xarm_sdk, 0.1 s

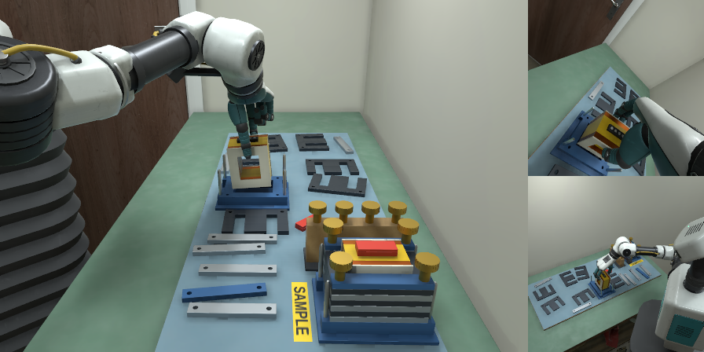R 415 -330 126, 12 -1 -99, 64 77 7, 50, tips 15 13 125, 23 78 125, 6 78 125, -11 43 56, -22 42 51. Base. Camera -22 -938 398, 56 72 -41, 79 -62 -1
arm.set_servo_cartesian([414.8, -329.7, 126.2, 176.0, 6.0, 139.9])
arm.set_gripper_position(440)
arm.move_thumb(15.2, 13.3, 124.7)
arm.move_index(23.3, 78.2, 125.2)
arm.move_middle(6.0, 78.0, 125.2)
arm.move_ring(-10.6, 42.6, 55.8)
arm.move_little(-22.3, 42.4, 50.8)
base.move(0.0, 0.0, 0.0)

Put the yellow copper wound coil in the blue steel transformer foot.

arm.set_servo_cartesian([414.2, -329.3, 129.7, 176.0, 6.1, 139.9])
arm.set_gripper_position(310)
arm.move_thumb(17.1, 50.4, 114.7)
arm.move_index(21.8, 59.7, 121.4)
arm.move_middle(5.5, 58.6, 119.0)
arm.move_ring(-10.8, 42.8, 55.6)
arm.move_little(-21.9, 42.4, 50.7)
